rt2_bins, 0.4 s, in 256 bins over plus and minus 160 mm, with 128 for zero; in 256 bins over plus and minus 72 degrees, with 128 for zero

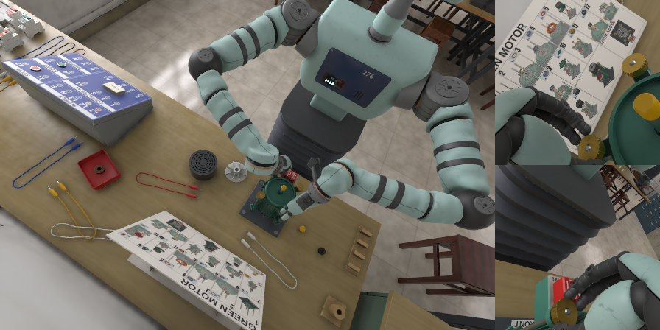R 371 -42 975, 0 0 -100, -80 59 0, 23, tips 12 22 104, 20 57 105, 4 57 105. L 467 55 975, 0 0 -100, -93 37 0, 25, tips 13 -20 105, 20 -58 105, 5 -58 106. Base. Camera 748 -42 1659, -44 -12 -89, -52 84 15

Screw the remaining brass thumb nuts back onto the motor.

0 128 128 128 128 128 128 188 128 129 128 128 127 128 128 127 128 127 127 128 128 128 128 183 128 126 128 128 130 128 128 130 128 128 128 128
